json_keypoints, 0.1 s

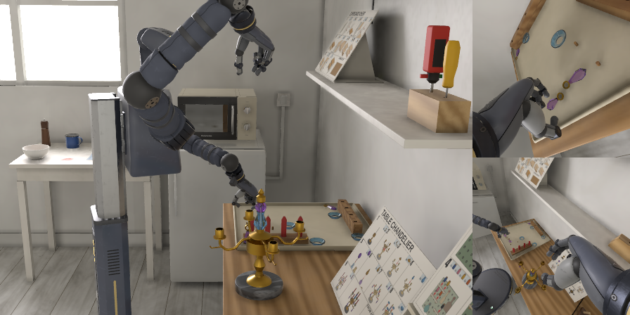R 221 -461 686, -9 33 -94, 97 26 0, 38, tips 15 21 124, 24 73 125, 7 73 125, -10 40 66, -22 39 59. L 451 159 47, -11 29 -95, -95 26 19, 28, tips 15 -17 108, 16 -77 109, 6 -43 73, -10 -40 65, -21 -39 59. Base. Camera -280 -1779 829, 32 91 -26, 94 -33 1
{"right": {"points": [231.3, -500.0, 799.2, 193.1, -467.9, 686.4, 248.7, -453.2, 686.4], "thumb": [14.8, 20.5, 124.1], "index": [24.3, 73.3, 125.0], "middle": [6.6, 72.8, 125.3], "ring": [-9.9, 40.4, 66.1], "little": [-21.6, 39.3, 59.2]}, "left": {"points": [463.5, 124.8, 161.5, 427.8, 165.5, 51.8, 473.6, 152.8, 42.8], "thumb": [15.5, -17.1, 108.0], "index": [15.7, -77.5, 109.5], "middle": [6.0, -43.3, 72.7], "ring": [-10.0, -40.3, 64.7], "little": [-21.4, -39.0, 58.7]}, "base": [0.0, 0.0, 0.000]}

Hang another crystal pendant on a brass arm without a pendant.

{"right": {"points": [231.5, -500.4, 798.8, 193.2, -468.3, 686.0, 249.0, -453.5, 686.0], "thumb": [14.7, 20.7, 124.1], "index": [24.2, 73.2, 125.0], "ring": [-9.9, 40.4, 66.3], "little": [-21.4, 39.3, 59.2]}, "left": {"points": [459.4, 112.6, 158.4, 445.6, 167.9, 50.9, 484.0, 157.5, 48.0], "thumb": [16.1, -20.9, 106.3], "index": [16.3, -73.3, 107.3], "middle": [5.9, -43.3, 74.7], "ring": [-10.2, -39.9, 66.5], "little": [-20.9, -39.3, 59.1]}}
